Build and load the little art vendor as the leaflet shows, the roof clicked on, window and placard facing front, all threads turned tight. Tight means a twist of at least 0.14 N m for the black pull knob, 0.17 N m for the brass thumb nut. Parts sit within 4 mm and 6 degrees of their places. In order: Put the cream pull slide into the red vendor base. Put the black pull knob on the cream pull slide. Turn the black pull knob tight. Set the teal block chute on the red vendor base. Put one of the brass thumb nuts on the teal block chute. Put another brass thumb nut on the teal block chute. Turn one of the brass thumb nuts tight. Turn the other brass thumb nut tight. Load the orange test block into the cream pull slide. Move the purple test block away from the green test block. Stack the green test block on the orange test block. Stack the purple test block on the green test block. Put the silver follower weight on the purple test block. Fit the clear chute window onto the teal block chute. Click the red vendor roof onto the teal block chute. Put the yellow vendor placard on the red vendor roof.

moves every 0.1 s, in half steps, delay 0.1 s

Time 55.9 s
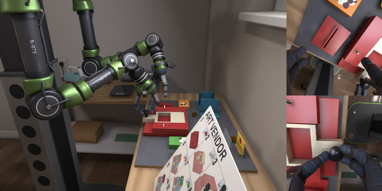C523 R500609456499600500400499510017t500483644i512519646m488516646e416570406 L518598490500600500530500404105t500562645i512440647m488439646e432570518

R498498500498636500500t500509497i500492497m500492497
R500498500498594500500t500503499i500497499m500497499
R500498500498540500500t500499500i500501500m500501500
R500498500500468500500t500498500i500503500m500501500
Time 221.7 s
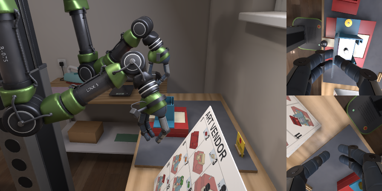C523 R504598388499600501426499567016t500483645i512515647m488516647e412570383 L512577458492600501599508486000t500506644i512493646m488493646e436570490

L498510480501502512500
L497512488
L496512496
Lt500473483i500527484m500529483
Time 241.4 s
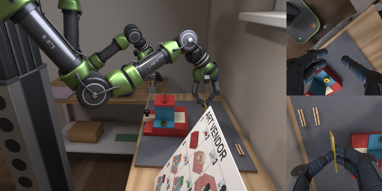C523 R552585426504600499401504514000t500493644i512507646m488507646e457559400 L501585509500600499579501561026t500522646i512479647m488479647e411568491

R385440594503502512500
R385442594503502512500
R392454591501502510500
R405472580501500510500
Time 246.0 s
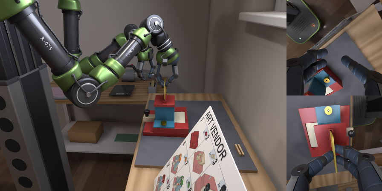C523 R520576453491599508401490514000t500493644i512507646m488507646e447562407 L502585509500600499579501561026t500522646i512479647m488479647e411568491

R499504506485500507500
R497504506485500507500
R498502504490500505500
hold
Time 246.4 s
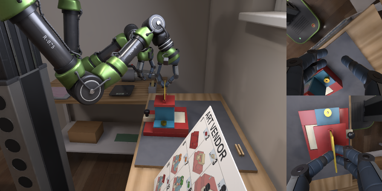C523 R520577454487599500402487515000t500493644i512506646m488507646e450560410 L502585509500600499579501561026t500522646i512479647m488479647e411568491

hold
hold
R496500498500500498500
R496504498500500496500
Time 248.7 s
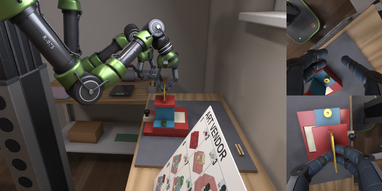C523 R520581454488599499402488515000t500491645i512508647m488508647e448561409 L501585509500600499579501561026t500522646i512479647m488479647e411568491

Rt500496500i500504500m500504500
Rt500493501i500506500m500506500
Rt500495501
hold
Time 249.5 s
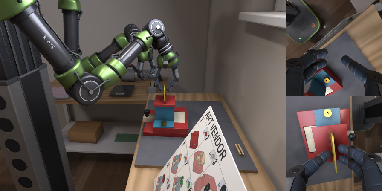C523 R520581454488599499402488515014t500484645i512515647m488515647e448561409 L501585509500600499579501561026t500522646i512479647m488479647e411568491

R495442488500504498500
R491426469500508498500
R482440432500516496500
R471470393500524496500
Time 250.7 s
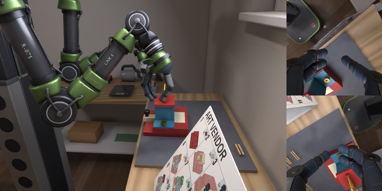C523 R508571405497600502415496553015t500484645i512515647m488515647e433568390 L501585509500600499579501561026t500522646i512479647m488479647e411568491

R474506403496522496500
R482504434496516498500
R491502467
R495500488
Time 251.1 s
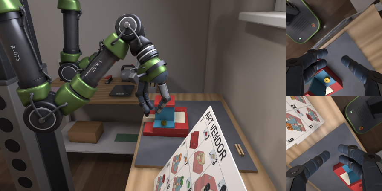C523 R504573389500600501422499563015t500484645i512515647m488515647e425570386 L501585509500600499579501561026t500522646i512479647m488479647e411568491

hold
hold
hold
hold
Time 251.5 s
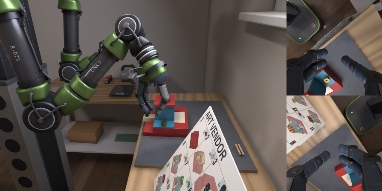C523 R504573388499600500423499564015t500484645i512515647m488515647e424570385 L502585509500600499579501561026t500522646i512479647m488479647e411568491

hold
hold
hold
hold
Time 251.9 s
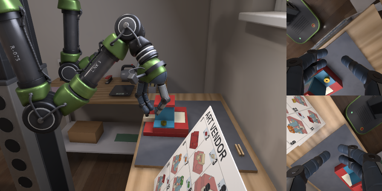C523 R504573388499600500423499564015t500484645i512515647m488515647e424570385 L501585509500600499579501561026t500522646i512479647m488479647e411568491

hold
hold
hold
hold
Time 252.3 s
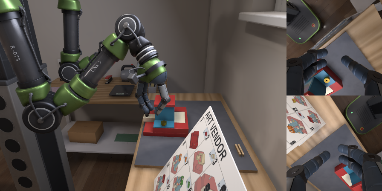C523 R504573388499600500423499564015t500484645i512515647m488515647e424570385 L501585509500600499579501561026t500522646i512479647m488479647e411568491

done
